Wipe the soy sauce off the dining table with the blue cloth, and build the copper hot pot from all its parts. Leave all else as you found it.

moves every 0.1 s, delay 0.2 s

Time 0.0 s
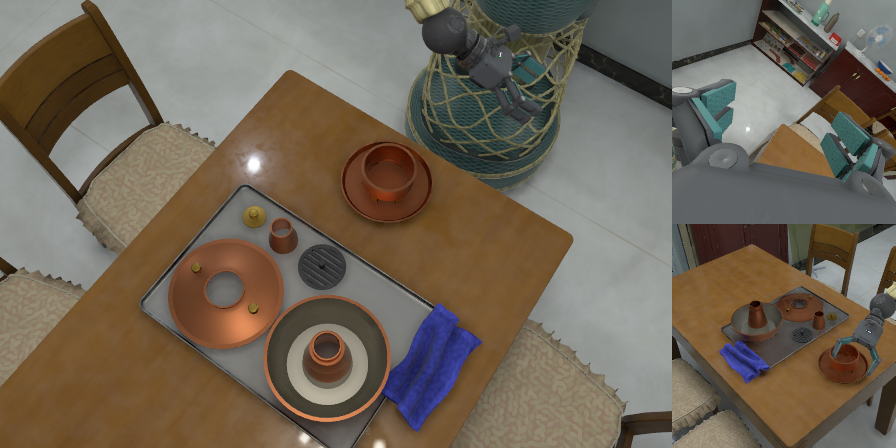C565 R593772444583545467475478406112e486693553

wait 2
R500501498500502500500
R499502494501504499500
R497503490502507499500
R496504487502509499500
R494505484502512498500
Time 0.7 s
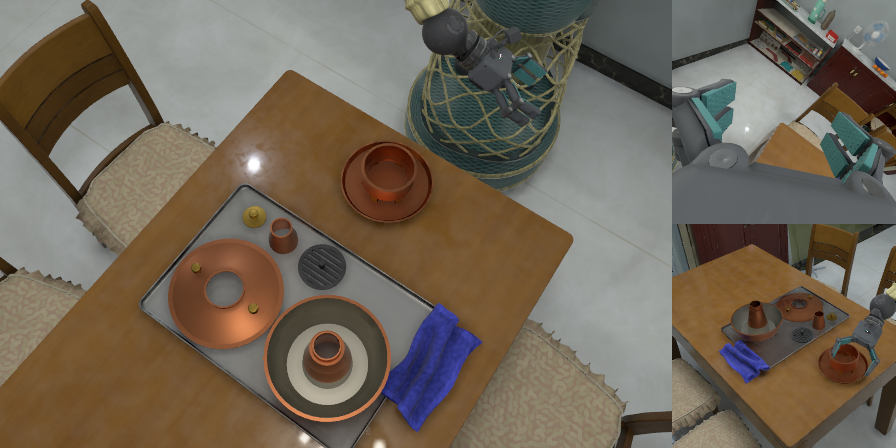C565 R592773442582544465471480407112e485693553

R492507481503515497500e489513496
R488510480504517497500e489515495
R486512479505518498500e490514495
R483514479505520498500e490515495
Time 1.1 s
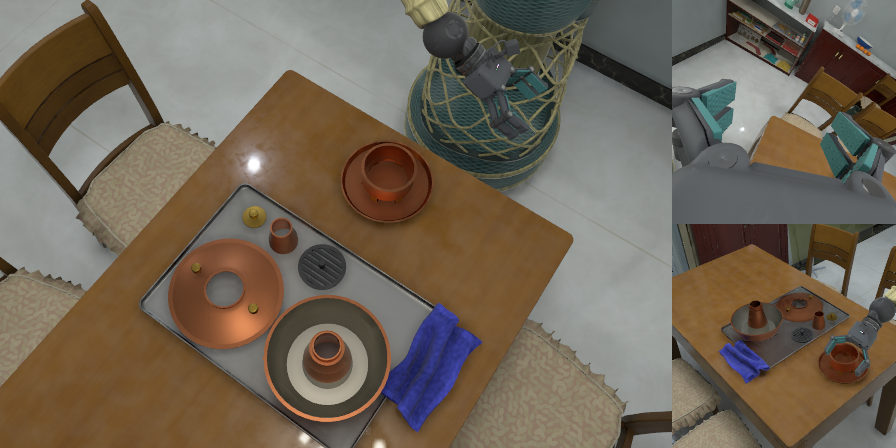C565 R589775435576544451453485413112e483697551

R479515480506522498500
R475519482507523498500
R472520484508524498500
R470523488509525498500
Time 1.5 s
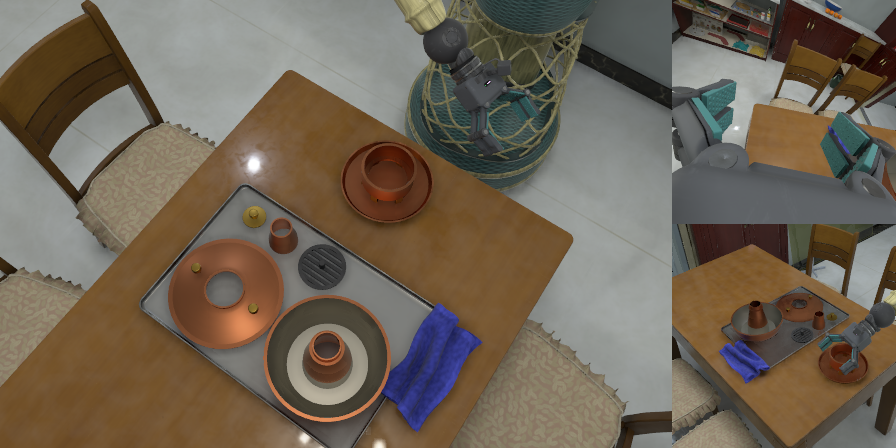C565 R581782426559547434428494431112e479702549

R468524492509525498500
R467526496509525499500e489519495
R467526501510524500500e490518496
R467526505510523501500e490517497
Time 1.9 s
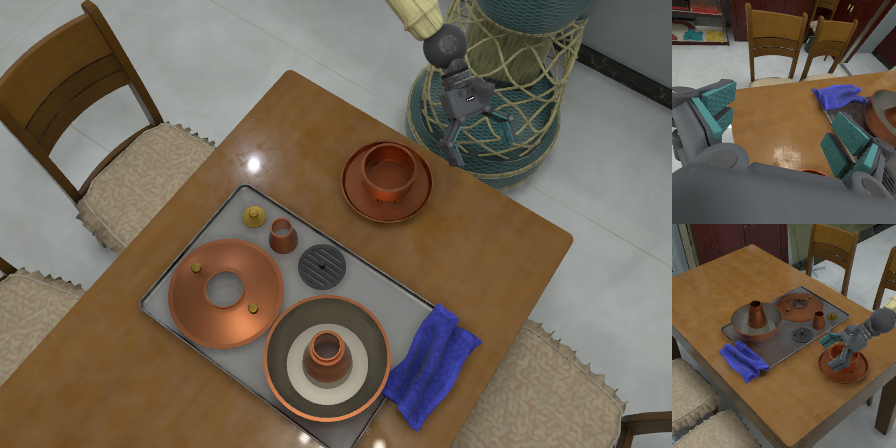C565 R567792421534555424408504461112e474710547

R468525509510522501500e491516497
R470523511509520501500e492515497
R473522513509518502500e494513497
R476519515509517502500e495512497
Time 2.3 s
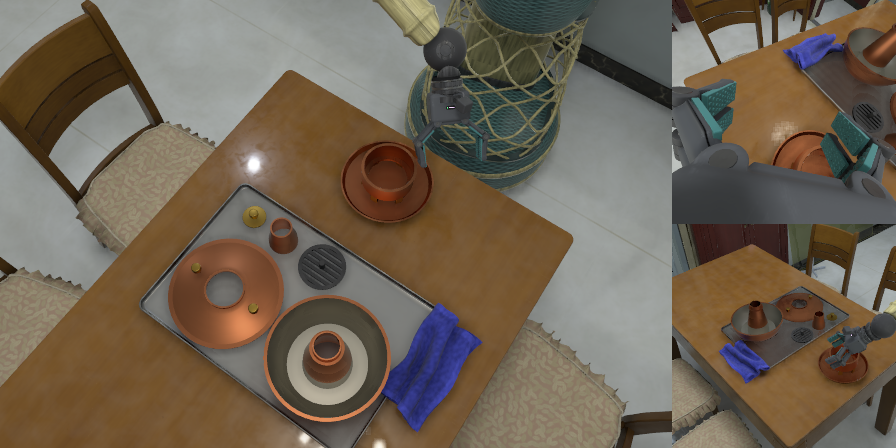C565 R553803424509566425400507495112e470718546

R479517515508515502500e495511498
R482514514506512502500e496509499
R486511512505510502500e498507498
R490507510504508502500e499505498
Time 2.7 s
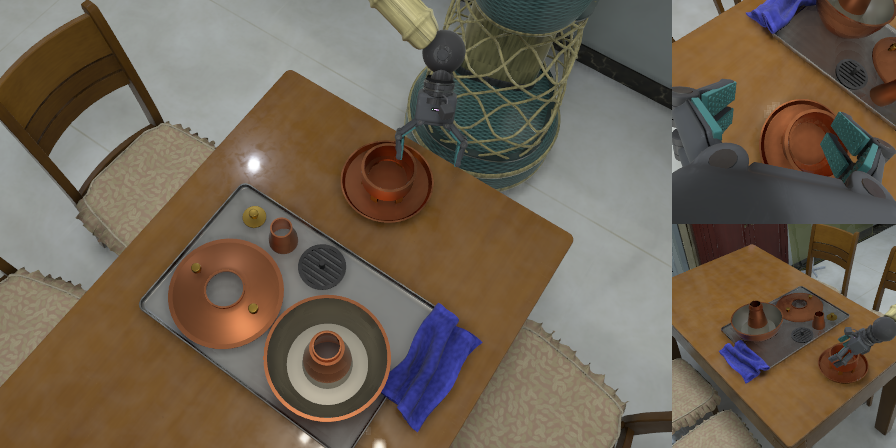C565 R542811430490574434402504519112e467724545

R494505507503505502500e499503498
R497503504502502501500e500501499
R499501501e501500499
Re500500500
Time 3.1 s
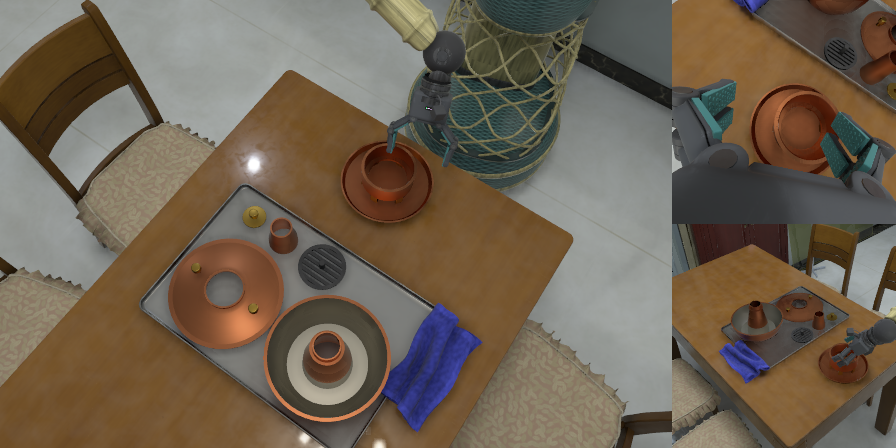C565 R538814434482577439404500528112e466726545

hold
hold
R500508500500500500460
R500517499500500500460
R499525496500500500460
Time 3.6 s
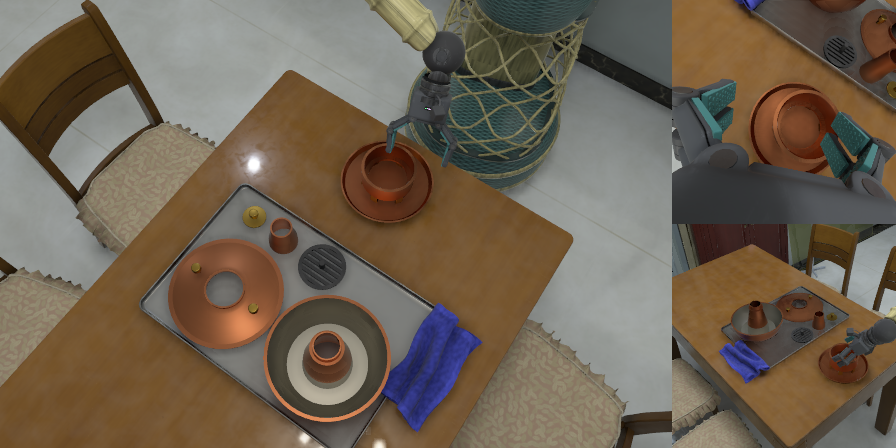C565 R538815434482578439404500529112e466726545

R498527494
R499524494
R499517496
R500509498500500501460
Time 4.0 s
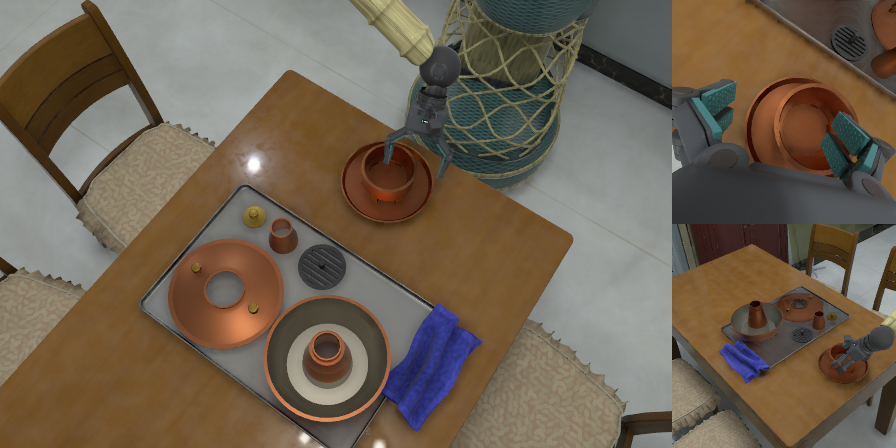C565 R537826432482578440404500529112e466731541

R501504500500501501460
R501501500500502500460
R500500499500502500460
R500500499500502500469
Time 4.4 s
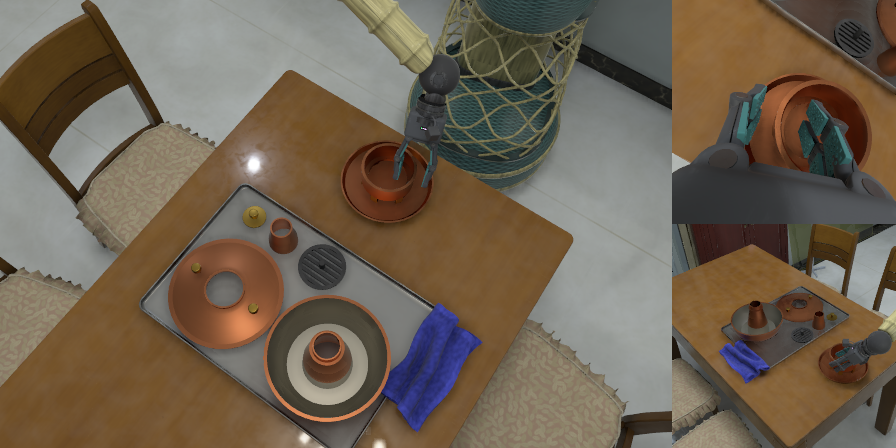C565 R537829431481578440404499530043e466733538

hold
hold
hold
R502492500
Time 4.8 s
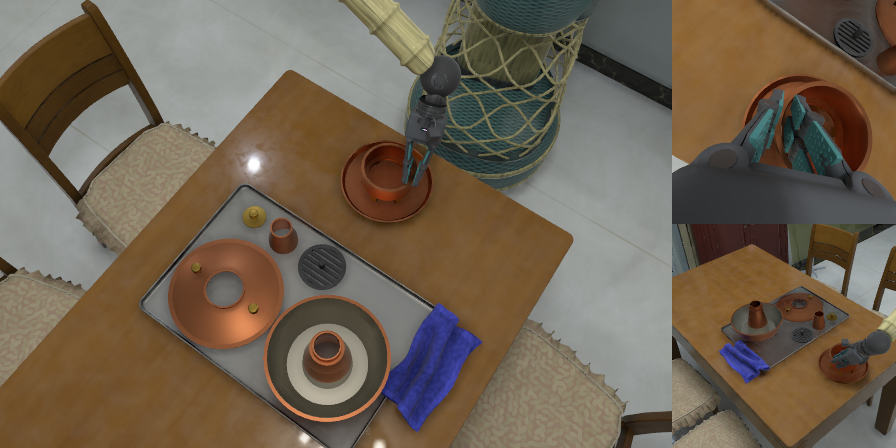C565 R537829431480578440405499530013e467733537

R505483497
R513474491500500499500
R522469484500497501500
R531472478500494503500
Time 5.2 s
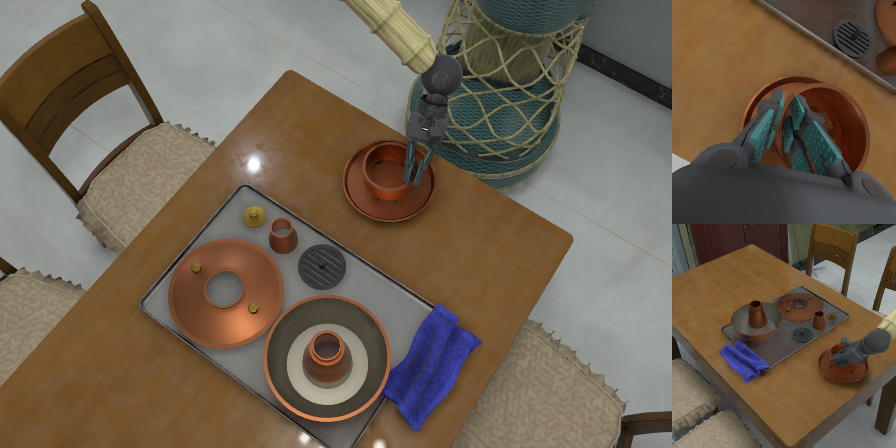C565 R538827429481578441405501532012e467732537

R538477472499492502500
R540481470499492502500
R540485470500491502500e527493470
R542485472500490502500
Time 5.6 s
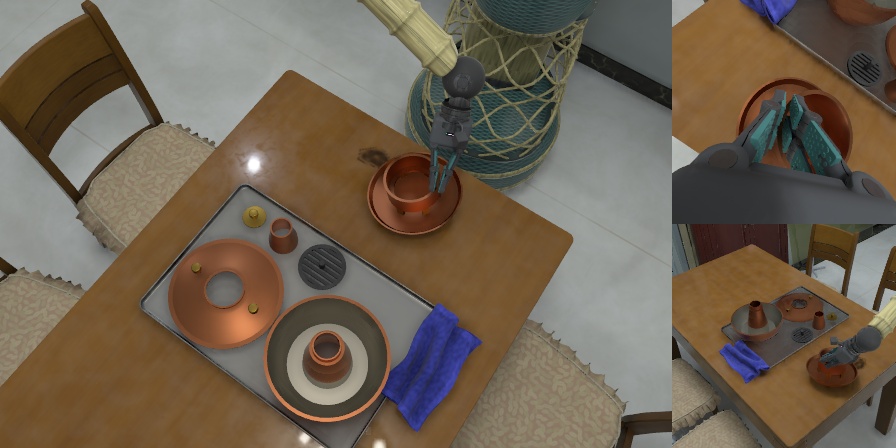C565 R552818419486578439403501523009e475726529

R542489472499491502500
R542495473499492502500
R542501474500492502500
R539506474500493501500
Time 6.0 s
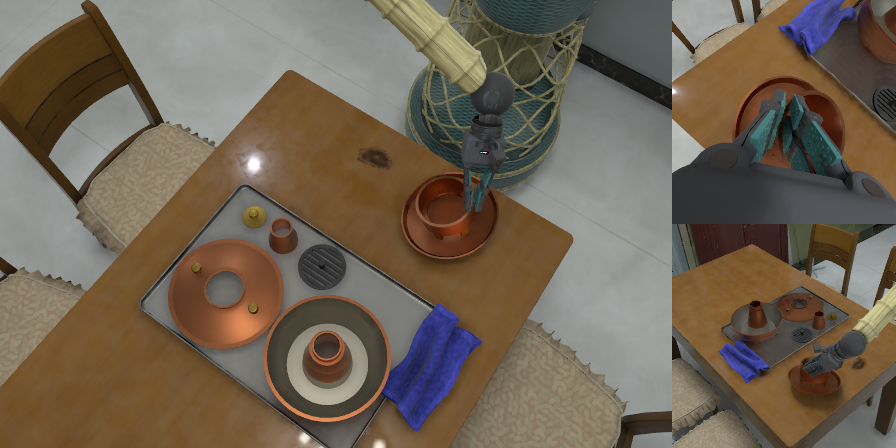C565 R569815406494578437401501510009e486724517

R534503479499495501500
R524503486
R515502493
R507502498
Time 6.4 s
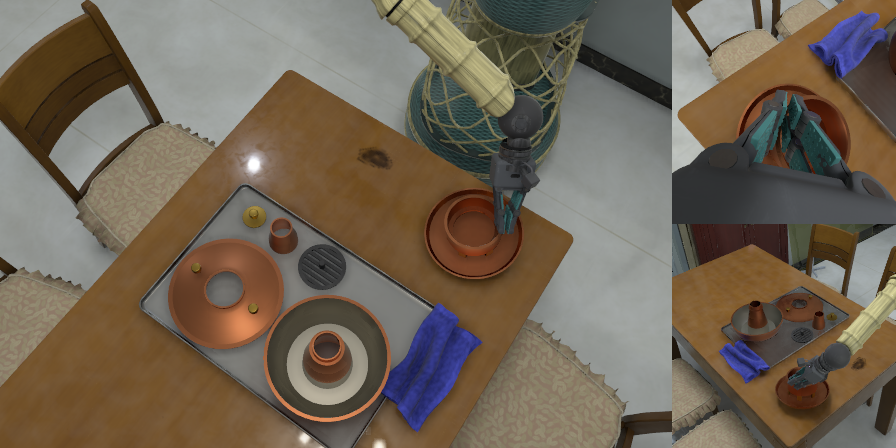C565 R585818395499578437400500502006e499727504

hold
R501497501500499499500
hold
hold
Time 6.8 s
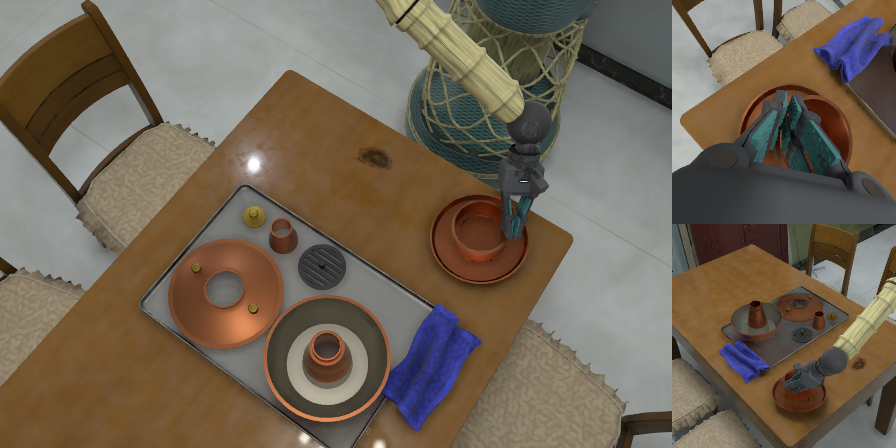C565 R588820394498577437400499502006e503727500

R502499501
R503501502
R504502502
R503502502
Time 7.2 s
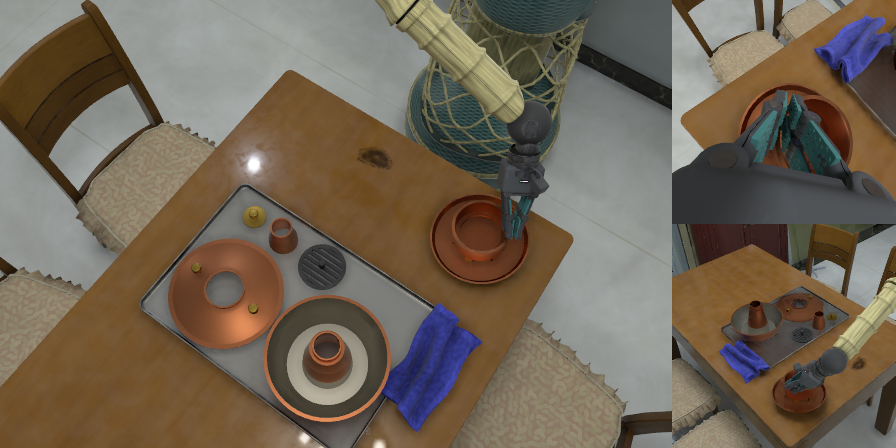C565 R588820394498578437400499502006e503728500

R503503501
R503503501
R503503501
R503503502
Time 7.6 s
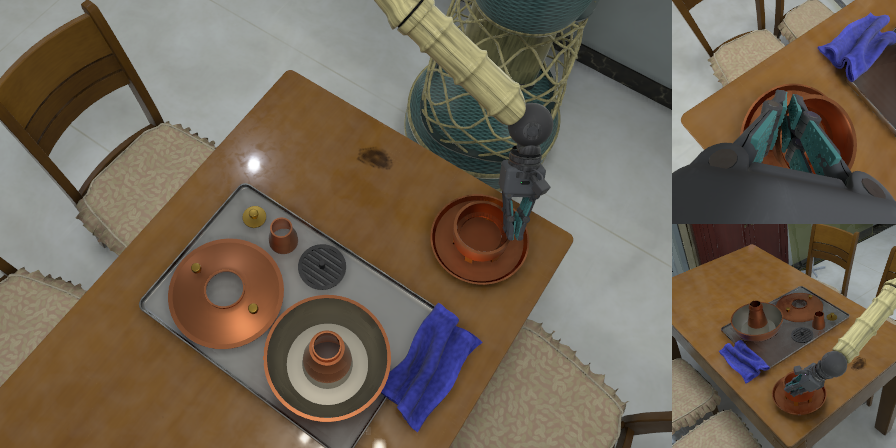C565 R589822394498577437400499502007e504729499

R503503502
R503503502
R503503501
R503502501
